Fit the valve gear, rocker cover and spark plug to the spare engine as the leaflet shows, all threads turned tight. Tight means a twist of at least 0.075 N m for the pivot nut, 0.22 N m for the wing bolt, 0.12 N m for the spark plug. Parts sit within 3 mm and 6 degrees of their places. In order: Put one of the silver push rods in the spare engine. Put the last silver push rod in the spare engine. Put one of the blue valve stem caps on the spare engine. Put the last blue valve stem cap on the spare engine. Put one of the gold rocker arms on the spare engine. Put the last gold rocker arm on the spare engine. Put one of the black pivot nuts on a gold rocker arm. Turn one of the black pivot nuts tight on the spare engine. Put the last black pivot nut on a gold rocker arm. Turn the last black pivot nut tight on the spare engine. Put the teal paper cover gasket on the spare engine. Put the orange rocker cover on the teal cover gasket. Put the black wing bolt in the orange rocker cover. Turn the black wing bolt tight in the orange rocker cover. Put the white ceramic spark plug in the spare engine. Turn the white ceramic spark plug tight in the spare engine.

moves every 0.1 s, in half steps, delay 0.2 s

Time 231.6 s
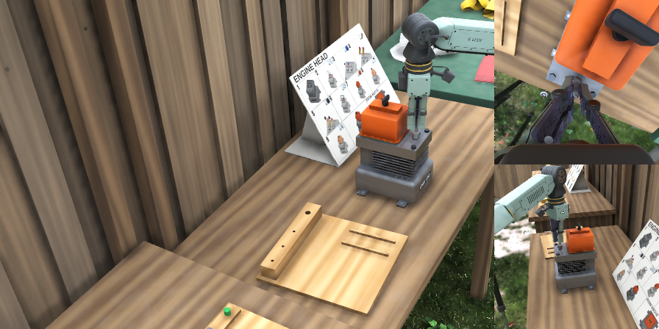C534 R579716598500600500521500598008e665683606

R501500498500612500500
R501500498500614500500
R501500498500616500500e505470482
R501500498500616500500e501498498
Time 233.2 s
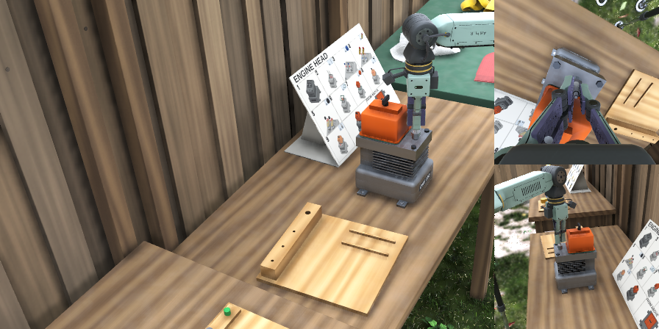C534 R579716598500600500471500404008e668669598

R498500499500616500500e499506504
R498500499500616500500e498498499
R498500499500616500500e499496497
R500500500500614500500e499502502
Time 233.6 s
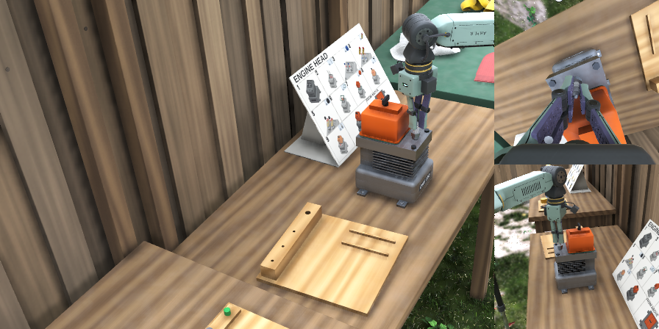C534 R579716598500600500410500457008e668669598

R500500500500618500500e498508506
R500500500500616500500e498498499
R500500500500618500500e499496497
R500500500500614500500e502484490
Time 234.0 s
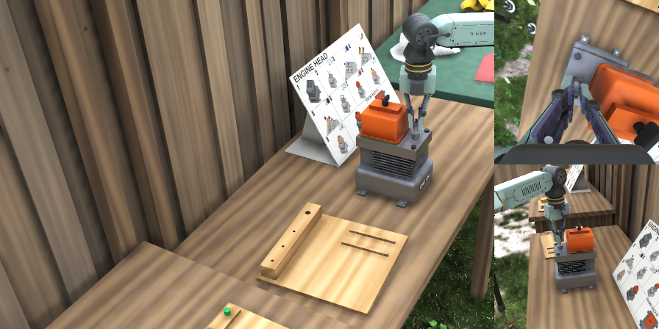C534 R579716598500600500407500537008e668669599

R500500500500594500500
R500500500500570500500
R500500500500538500500
R500500500498514499500
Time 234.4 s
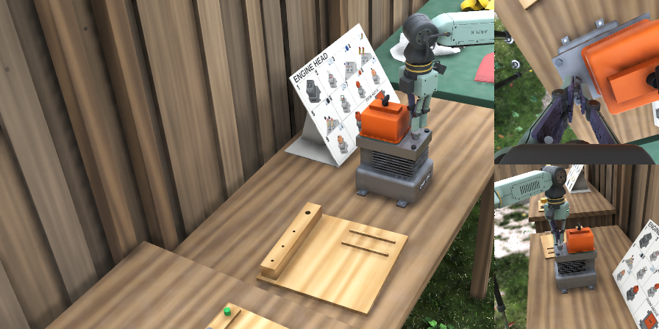C534 R579716598500600500455500589008e669666596

hold
hold
R500500500500500500510
R500500500500500500509
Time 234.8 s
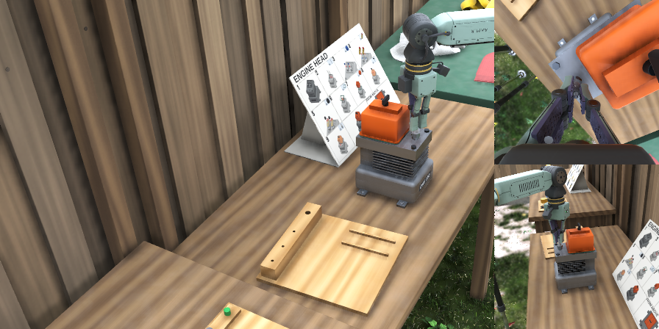C534 R579716598500600500466500594008e669663594

hold
hold
R500500500500496500500
R500500500500476500500
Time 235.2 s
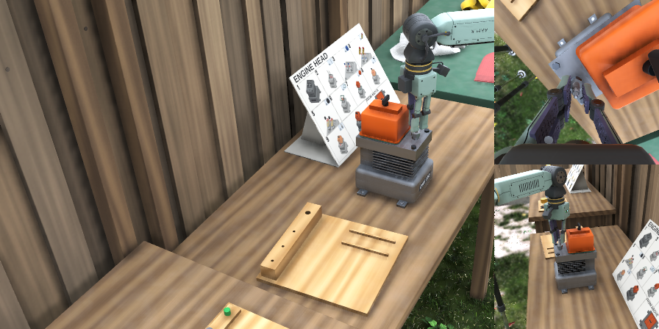C534 R579716598500600500466500594017e669663594

R500500500500452500500
R498500499500422500500e493546529
R498500499500400500500
R498500499500386500500
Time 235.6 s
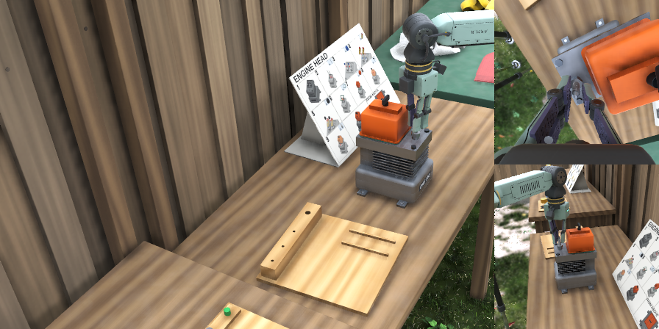C534 R579716599500600500445500584017e669665596

R501500498500384500500
R501500498501384498500e492528516
R501500498500384500500e498498499
R500500500500384500500e501496498
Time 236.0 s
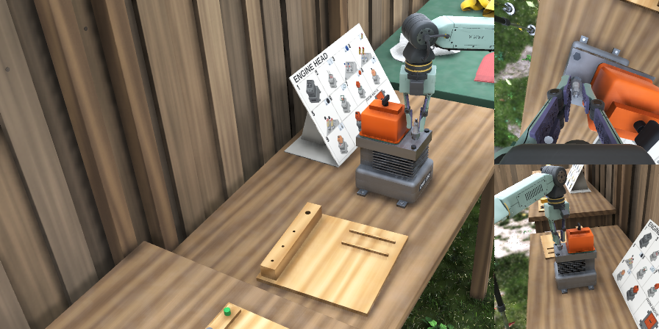C534 R579716598500600500402500519017e667677603

R500500500500384500500e499502502
R500500500500384500500e499502502
R501500498500382500500e503498499
R501500498500384500500e503498499
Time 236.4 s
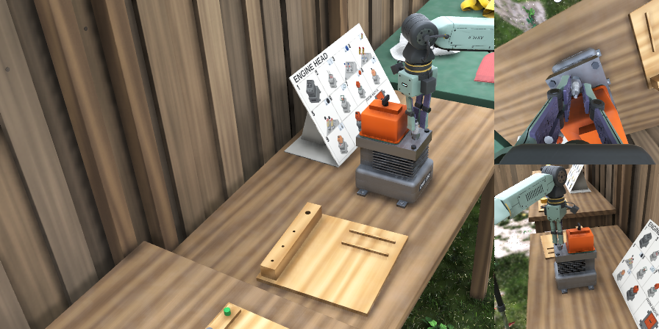C534 R579716598500600500419500441017e666678603

R500500500500386500500e503498499
R502500501500386500500e503500499
R502500501500386500500e503500499
R502500501500384500500e503500499
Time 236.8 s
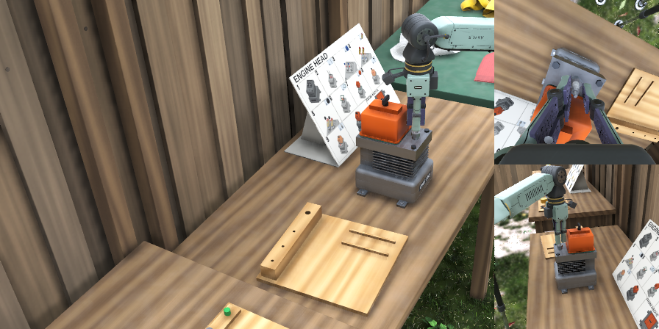C534 R579716598500600500489500401017e666677603

R500500500500382500500e501506503
R500500500500386500500e500500500
R500500500500384500500e503494497
R502500501500384500500e500502500
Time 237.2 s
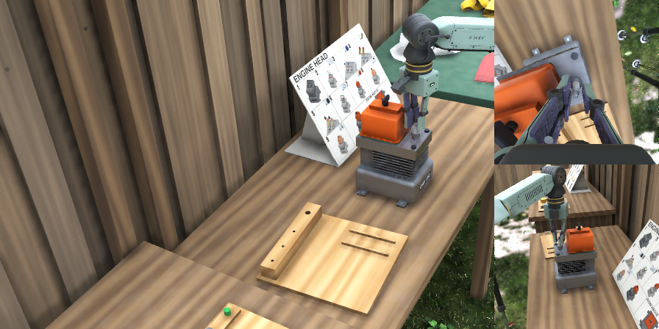C534 R579716598500600500566500425017e667678603

R502500501500384500500e500502500
R499502502500386500500e501494496
R499500502500384500500e500500500
R500500500500386500500e500500500
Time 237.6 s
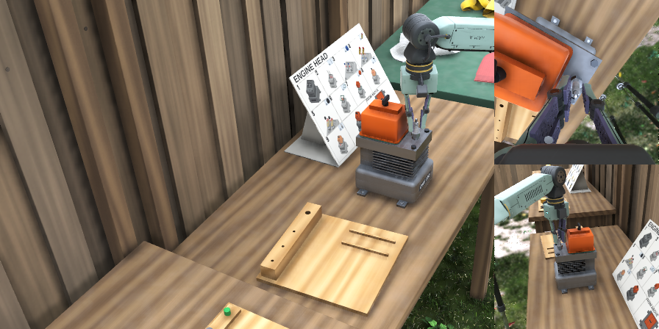C534 R579716598500600500600500497017e667678603

R500500500500386500500e497506503
R500500500500384500500e497504503
R497500501500386500500e491520512
R499500502500408500500
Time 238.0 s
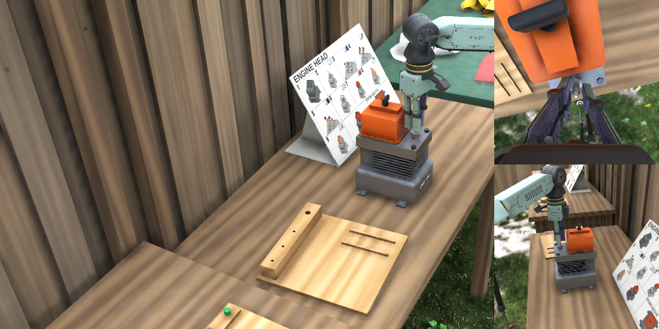C534 R579716598500600500570500571017e667678603

R500502500500432500500
R500500500500462500500
hold
hold
